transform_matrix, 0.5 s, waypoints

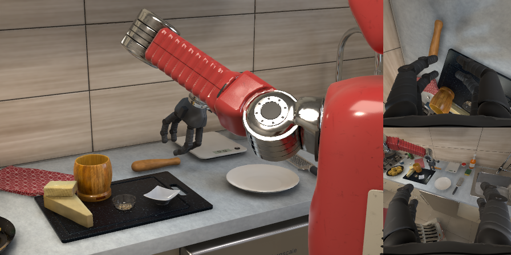R 431 -90 479, 33 82 -47, 92 -40 -5, 126, tips 18 -74 147, 18 74 147, -18 74 147, -18 -74 147. L 512 593 101, 11 46 -88, -44 -77 -46, 35, tips 19 26 146, 18 -26 147, -18 -26 147, -18 26 147. Camera -962 82 635, 91 29 -30, 30 -95 0
right matrix: 0.227 0.917 0.328 0.431 0.416 -0.395 0.819 -0.090 0.881 -0.049 -0.471 0.479; gripper: 0.126; thumb: 0.018 -0.074 0.147; index: 0.018 0.074 0.147; middle: -0.018 0.074 0.147; ring: -0.018 -0.074 0.147
left matrix: 0.892 -0.438 0.110 0.512 -0.436 -0.773 0.460 0.593 -0.116 -0.459 -0.881 0.101; gripper: 0.035; thumb: 0.019 0.026 0.146; index: 0.018 -0.026 0.147; middle: -0.018 -0.026 0.147; ring: -0.018 0.026 0.147

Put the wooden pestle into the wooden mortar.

right matrix: 0.226 0.917 0.328 0.431 0.416 -0.395 0.819 -0.090 0.881 -0.049 -0.471 0.479
left matrix: 0.705 -0.670 0.232 0.574 -0.709 -0.660 0.249 0.631 -0.014 -0.340 -0.940 0.077; index: 0.018 -0.025 0.147
